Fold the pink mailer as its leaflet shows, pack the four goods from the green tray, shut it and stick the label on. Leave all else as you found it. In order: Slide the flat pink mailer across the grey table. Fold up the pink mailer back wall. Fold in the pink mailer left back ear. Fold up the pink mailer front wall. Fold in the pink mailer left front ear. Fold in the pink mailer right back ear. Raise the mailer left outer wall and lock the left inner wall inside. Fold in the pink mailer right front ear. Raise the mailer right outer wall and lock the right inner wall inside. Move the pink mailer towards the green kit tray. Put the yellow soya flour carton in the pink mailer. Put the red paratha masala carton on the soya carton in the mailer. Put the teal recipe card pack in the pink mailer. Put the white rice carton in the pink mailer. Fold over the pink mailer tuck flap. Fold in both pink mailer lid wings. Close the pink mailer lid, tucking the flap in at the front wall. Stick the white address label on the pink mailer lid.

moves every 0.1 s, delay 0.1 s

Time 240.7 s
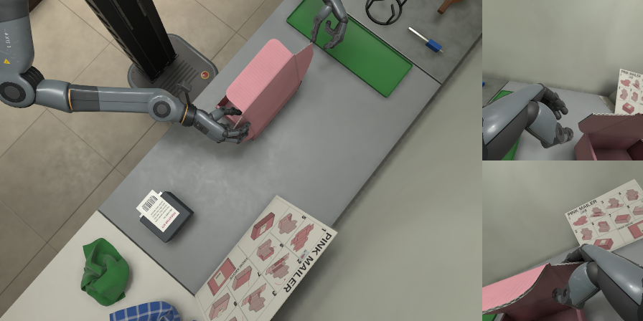C582 R498707303579547539544500410031t516526623i526569625m506578625r487539569e362675318 L558707365461561431413500550026t517475624i525432624m506432624r487460566e517648484

R500501500
R502501502m500492499r500503501
R503500503m500492499r500503501
R504500504m500492499
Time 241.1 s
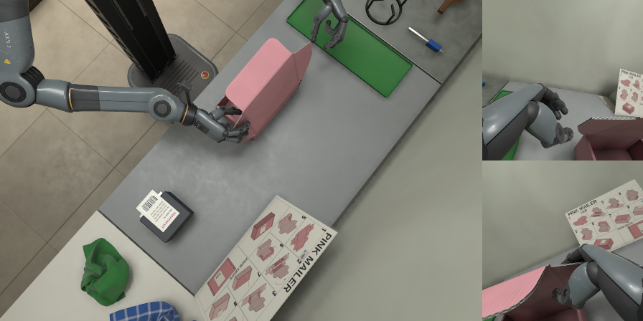C582 R498707304579548538544500410030t516526623i525568624m506576625r487540568e362675318 L558706365461561431413500550026t517475624i525432624m506432624r487460566e517647484

R505501504t500494500i500504500m500498499r500502501
Rt500489500i501512500m500505499
Rt500484500i502519500m500513499
R500501500t500484500i502518500m500518499
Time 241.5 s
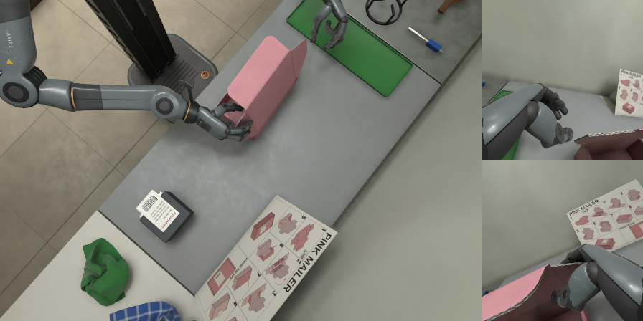C582 R500707305579548538544499410042t516519623i526574625m506580624r487541567e364676318 L558706365461561431413500550026t517475624i525432624m506432624r487460566e517647484

Rm500518499
Rm500514499
Ri500501500m500508500r500499500
Rr500498499
